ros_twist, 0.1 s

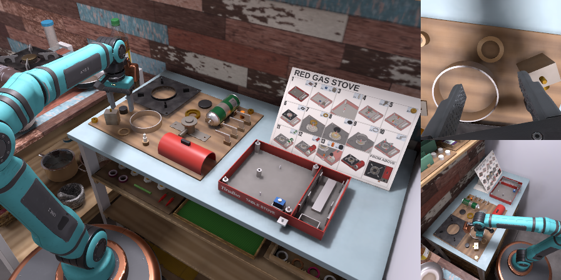R 415 186 116, 0 -1 -100, -50 87 -1, 64. Camera -112 -799 830, 55 54 -64, 70 -71 0

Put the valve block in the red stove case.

twist: {linear: {x: -0.021, y: 0.138, z: -0.039}, angular: {x: 0.01, y: -0.02, z: 0.43}}
gripper: {position: 0.064}
